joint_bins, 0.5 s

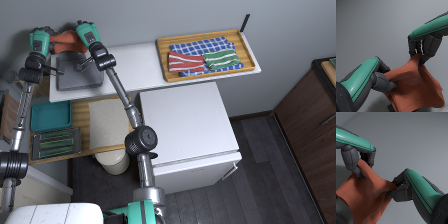R joints 88 6 -48 35 59 -16 -8, 802 -42 637, 79 31 -52, 47 23 85, 2, tips 15 37 125, 22 55 127, 3 54 126, -12 47 122, -28 48 109. L joints 81 6 -36 46 22 -21 18, 797 58 636, 83 -23 -50, -48 14 -86, 3, tips 14 -31 125, 19 -50 125, 4 -49 127, -12 -47 122, -28 -59 109. Torso joints 459. Base. Camera -12 -240 1360, 46 -12 -88, -18 -98 4

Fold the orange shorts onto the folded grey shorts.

132 120 129 109 171 136 81 0 128 128 128 128 128 128 128 128 128 128 128 128 128 128 128 131 125 126 117 130 138 125 0 128 128 128 128 128 128 128 128 128 128 128 128 128 128 128 128 128 128 128
